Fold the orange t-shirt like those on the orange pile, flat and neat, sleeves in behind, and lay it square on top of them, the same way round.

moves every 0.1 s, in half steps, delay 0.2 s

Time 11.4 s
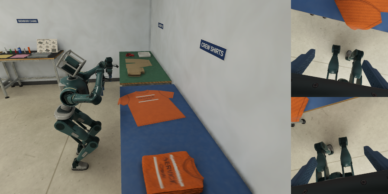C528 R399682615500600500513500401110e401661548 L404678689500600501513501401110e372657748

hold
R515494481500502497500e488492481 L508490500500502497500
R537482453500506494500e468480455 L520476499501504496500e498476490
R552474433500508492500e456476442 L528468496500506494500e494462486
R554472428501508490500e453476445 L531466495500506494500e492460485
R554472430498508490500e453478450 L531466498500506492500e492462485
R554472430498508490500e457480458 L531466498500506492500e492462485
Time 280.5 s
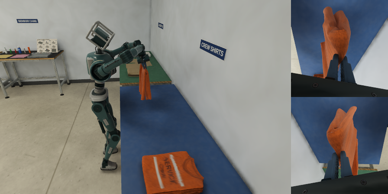C528 R501628637520594527404524484007e467577552 L496629669528592473596476515007e448601750

B499470501
B499470501
B498468500
B498467500
B498465500
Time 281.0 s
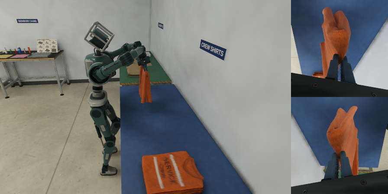C528 R502628622519594527404524484007e469577537 L497629654528592473596476516007e449601735

B499465500
B499464500
B499463501
B498462501
B498462500
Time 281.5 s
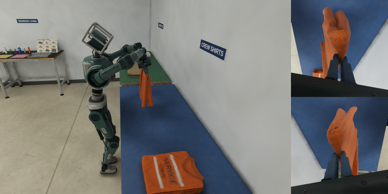C528 R504628603519594527404524484007e470577518 L499629635528592473596476516007e451601716

B498461500
B498460501
B498460501
B498460500
B498459500
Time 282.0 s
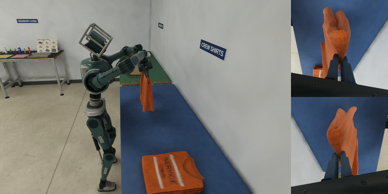C528 R506628582519594527404524484007e473577498 L500629614528592473596476516007e453601695

B498459500
B498458501
B498458501
B499458500
B499459500
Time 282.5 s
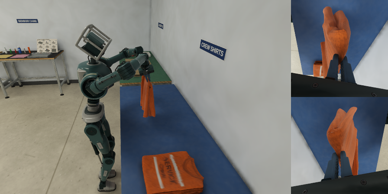C528 R508628560519594527404524484007e475577476 L502629592528592473596476516007e454601674

B498459500
B498458501
B498459501
B498459500
B498459500
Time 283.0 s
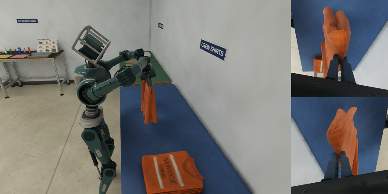C528 R510628538519594527404524483007e477577454 L504629570528592474596476516007e456601651

B498459500
B498460501
B498461501
B498462500
B498463500
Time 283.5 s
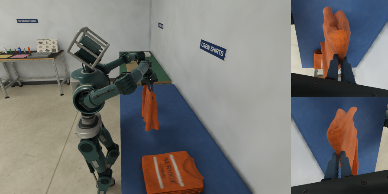C528 R512628518519594527404524483007e479577432 L506629550528592474596476516007e458601630

B499463500
B499463501
B498465500
B498466500
B499467500
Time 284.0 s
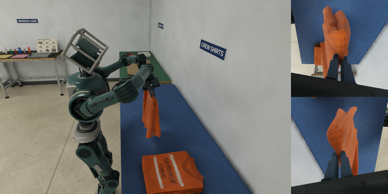C528 R514628497519594527404524483007e481577412 L508629529528592474596476516007e460601610

B499467501
B498469501
B498470500
B499471500
B499473500
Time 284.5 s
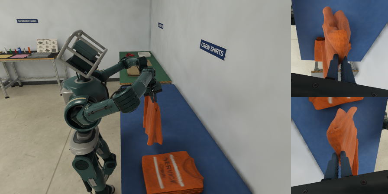C528 R516628480519594527404524483007e483577395 L510629511528592474596476516007e462601592

B499474500
B499476500
B499477501
B499478501
B499479500
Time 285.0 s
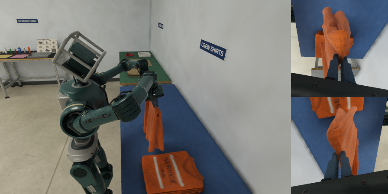C528 R517628466519594527405524483007e485577380 L511629498528592474596476516007e463601578

B499481500
B499483500
B499485500
B500487500
B500488500
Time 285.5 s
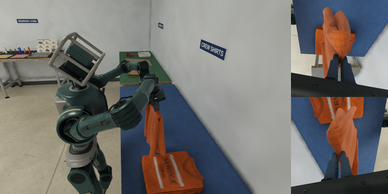C528 R518628455519594527405524483007e486577370 L512629487528592474596476517007e464601567

B500489500
B499491500
B499493500
B500495500
B500497500
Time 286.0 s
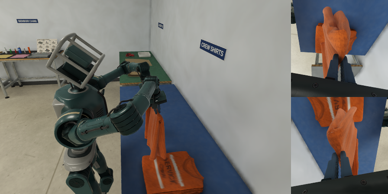C528 R519628450519594527405524483007e486577364 L513629482528592474596476517007e465601561

hold
B500499500
hold
B500498500
B500497500
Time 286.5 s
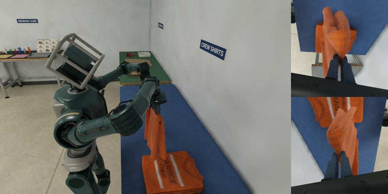C528 R519628449519594527405524483007e486577362 L513629481528592474596476517007e465601559

B500496500
B499495500
B499494500
B500494500
B500493500
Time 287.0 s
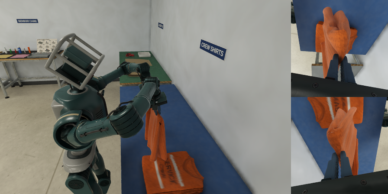C528 R519628447519594527405524483007e487577360 L513629479528592474596476517007e465601558

B500492500
B500491500
B500491500
B499491501
B499490501
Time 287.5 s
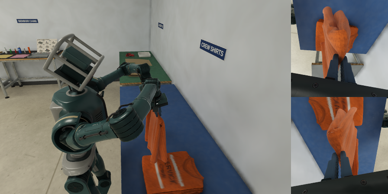C528 R519628442519594527405524483007e487577356 L514629474528592474596476517007e465601554

B499490500
B500489500
B500489500
B500489500
B499489500
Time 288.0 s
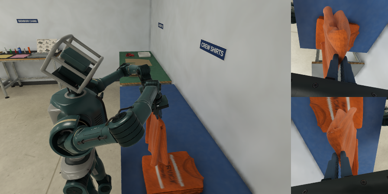C528 R520628437519594527405524483007e488577351 L514629469528592474596476517007e466601549

B499489500
B499489500
B500490500
B500490500
B500490500
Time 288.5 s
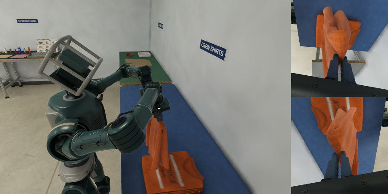C528 R520628431519594527405524483007e488577345 L515629463528592474596476517007e466601543

B499491500
B499491500
B500492500
B500493500
B500493500
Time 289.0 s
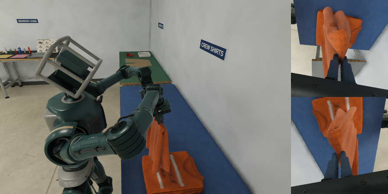C528 R521628426519594527405524483007e489577340 L515629458528592474596476517007e467601538

B499494500
B500495500
B500496500
B500496500
hold
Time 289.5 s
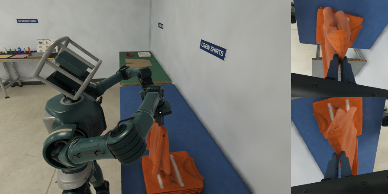C528 R521628423519594527405524483007e489577337 L515629455528592474596476517007e467601534

B500498500
hold
hold
hold
hold
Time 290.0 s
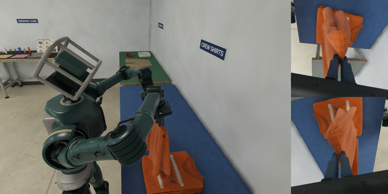C528 R521628422519594527405524483007e489577335 L516629454528592474596476517007e467601533

R500500500 L500500500
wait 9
R500500500 L500500500
hold
hold
hold
hold
hold
R527496500500500494500 L527496503501500496500
R554494500501500490500 L554494503502500489500
R565494499502500489500 L567494503502500486500
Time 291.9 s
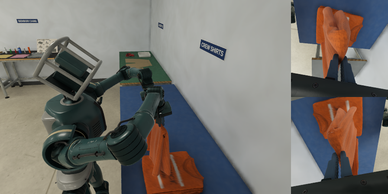C528 R522628422520594527405525483007e489577336 L516629454528592474595475517007e468601533

R565494499502500486500 L567494503502500486500
R564492501502502486500 L565492505504500487500
R564490501502502486500 L565492505504500487500
R565490502502500486500e506500514 L568492505502500486500
R565492499501500487500 L567494503502500486500
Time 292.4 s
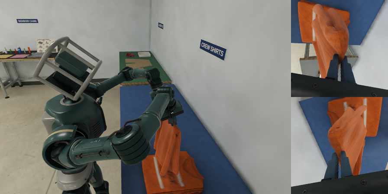C528 R539626423530591529408536484007e492579338 L534627454539589476592464516007e472601528

R565492499502502486500 L565492505502500486500
R564494501502502486500 L565492505502500486500
R562496502501500484500 L564498506502500486500
R561500504499500486500 L563502508502498486500
R561502504502500486500 L563504508502498486500
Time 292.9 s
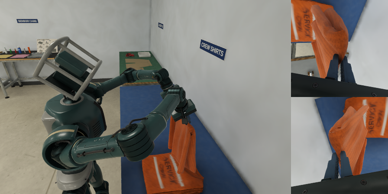C528 R556624423541586530413547485007e495581342 L551625455549584476587453515007e476602523

R561504504502500486500 L563504508502498486500
R561504504501500484500 L561504507502500486500
R563502505499500486500 L561504509502500486500
R563502505501500487500 L561504509502498486500
R563502505502500486500 L561506509502498486500
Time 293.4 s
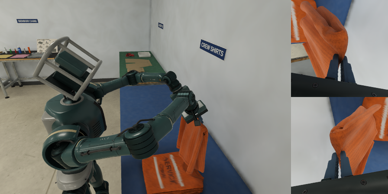C528 R572625424551580531419557485007e498585347 L567627456559578477581443515007e480604517

R561502504501500484500 L561504509503498484500
R558504504501500484500 L560506508502498486500
R550518504501500487500 L551520508502498489500
R543532503501500490500 L543536509501500490500
R540540503501500493500e510524522 L539544508502500491500
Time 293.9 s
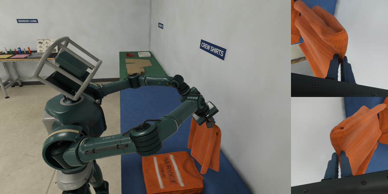C528 R587626426559574532426566485007e502590354 L582628457567571479574435515007e484607510

R538542502501500493500 L537544509501498493500
R537542501500500494500 L537542506501498493500
R534544501500500494500 L534544507501498493500
R516550501 L516552503500500497500
R499554499500500500500 L497558503
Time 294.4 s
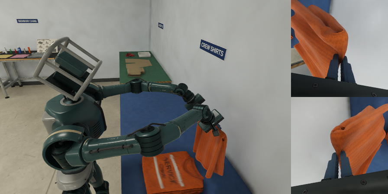C528 R598638427564570532431570484007e505598360 L594640459572566479569429515007e487613505

R493536496 L492538503501500501500
hold
R498500496500502500500 L499500501
hold
hold
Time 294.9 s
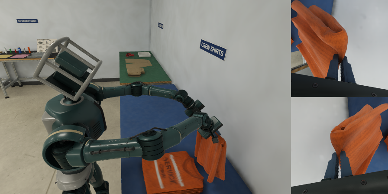C528 R599647427564570533431571484007e506603361 L594649459572566479569429515007e487618504

hold
hold
hold
hold
hold
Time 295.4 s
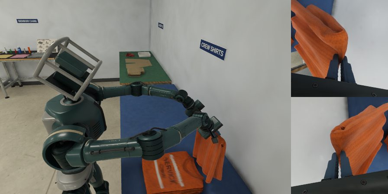C528 R599647427564570532431571485007e506602361 L594649459572566479569429515007e487618504

hold
hold
hold
hold
hold
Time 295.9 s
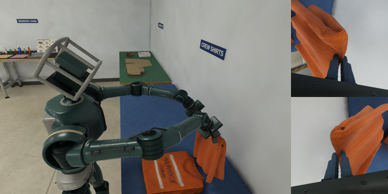C528 R599647427564570532431571485007e506602361 L594649459572566479569429515007e487618504

hold
hold
hold
hold
hold
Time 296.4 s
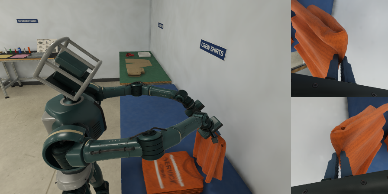C528 R599647427564570532431571485007e506602361 L594649459572566479569429515007e487618504

hold
hold
hold
hold
hold
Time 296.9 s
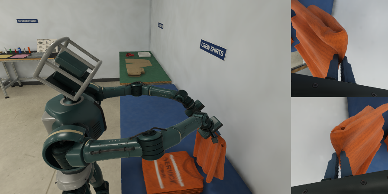C528 R599647427564570532431571485007e506602361 L594649459572566479569429515007e487618504

hold
hold
hold
hold
hold
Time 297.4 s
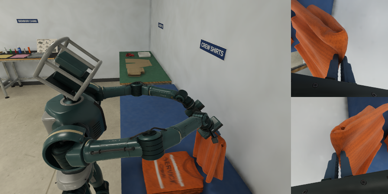C528 R599647427564570532431571485007e506602361 L594649459572566479569429515007e487618504

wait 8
R490506496500500503500 L490506499500498503500
R480512493500500506500 L479512497500500506500
R474516490499502507500 L474516496499500507500
R474516490499502507500 L473516494500500508500
R471514487500502508500 L470516495500500508500
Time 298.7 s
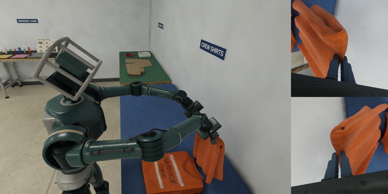C528 R596649426562571532429569484007e506602359 L591650458570568479571431515007e487619505

R467512486502500510500 L467512492502500510500
R462510485502500510500 L463510491502500510500e497488516
R461512487502502510500 L463508491502500510500
R458516487501502511500 L458512490502500510500
R455520484501500511500 L454518488503500511500
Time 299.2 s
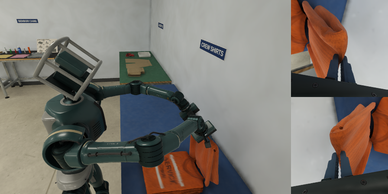C528 R588652423556576533424563486007e505601353 L583654455565573479576437514007e485618509

R452520484502500510500 L451518489503500511500
R452520484502502510500 L451518489502500510500
R455524487502502510500 L457522491500498508500
R461528489500500508500e493496481 L463528494500498508500
R464532489499500507500 L466530493500500508500
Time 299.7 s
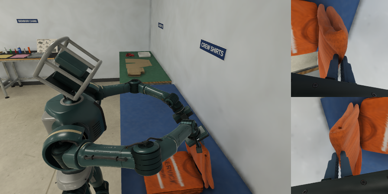C528 R576658420550580534418556487007e503600345 L571658452558579480581443513007e483617513

R465530491499500507500 L464530495500500508500
R464530489499500507500 L464530495502500507500
R467528492500500506500 L467528495502500507500
R478518494 L479518497
R491506498500502503500
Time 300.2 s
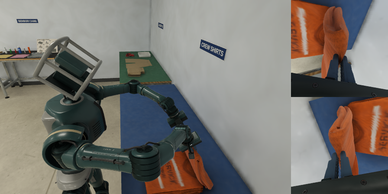C528 R567666418545583534415551487007e502600340 L562666450553583481585449513007e482620516

R499500499
hold
L499500501
hold
hold
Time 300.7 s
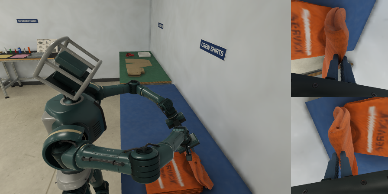C528 R565667418544583534414550487007e501600339 L560667450552583481586450513007e481620517

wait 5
R480516495499500501500 L482518500
R463534494 L463534496500500503500
R456542493500500503500 L454542494
R457540491 L456542493
R458540490 L459540495499500501500
R459538492 L461538495
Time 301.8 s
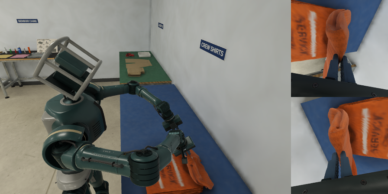C528 R559673417543584534414549487007e501602337 L554673449551584481586451513007e480623519

R460536494e498508493 L461536495
R463536494 L461536495
R463536494 L461538495
R461538492499500501500 L463538494
R461538492 L464536495
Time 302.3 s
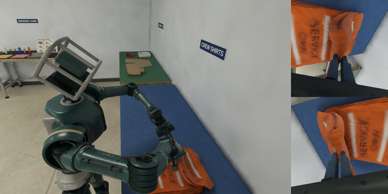C528 R549683415543584534414549487007e500605334 L544683447550584480586451513007e477628523

R463536494 L463536496
R463536494 L461536495
R463536494 L461536495
R461536492e498522493 L463536494e494516500
R461534492 L463536494501500501500
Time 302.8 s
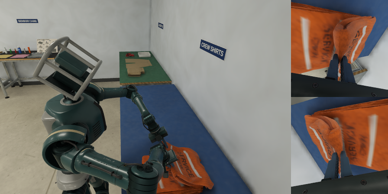C528 R539693414542584534414548487007e500611331 L534693446550584480586451513007e475634524

R464532492 L464534495
R466532493 L463532496
R464530495 L466530496
R467526495 L469528496
R480516495 L479518497
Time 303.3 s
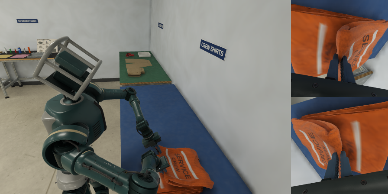C528 R529702412542584533414549487007e499619329 L524702444550584480586452513007e473639525

R491506498
L499500501
hold
hold
hold
hold
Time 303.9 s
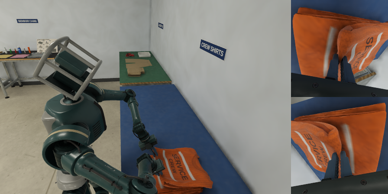C528 R525706411542584533414548487007e498622328 L520706444550584480587452513007e471642525

hold
R490508499 L490508499
R480518495 L480516498
R473522494 L473522497
R473520494e488534487 L473522497
R474520496 L474520496
R474522496 L474522496
R474520496 L473520497
